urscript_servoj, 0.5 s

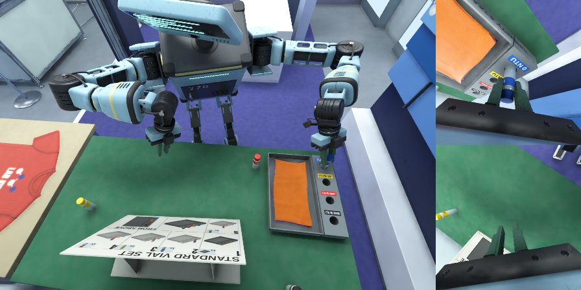R joints 147 41 -102 122 94 -99 48, 453 -218 130, 16 -30 -94, -46 82 -34, 18. L joints 136 68 -103 110 -110 73 -119, 571 394 85, 46 12 -88, -26 97 0, 24. Torso joints 332. Base. Camera 880 -40 760, -55 4 -83, 14 99 -4
servoj([2.5570, 0.7189, -1.7879, 2.1236, 1.6487, -1.7296, 0.8313]) # right
rq_move(213) # right
servoj([2.3727, 1.1900, -1.7901, 1.9273, -1.9187, 1.2786, -2.0820]) # left
rq_move(200) # left
set_torso([0.332])
set_base([0.000, 0.000, 0.0000])

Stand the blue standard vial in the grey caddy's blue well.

servoj([2.3465, 1.1908, -1.7976, 1.9293, -1.9429, 1.2548, -2.0686]) # left
rq_move(216) # left
set_base([0.000, 0.000, -0.0004])
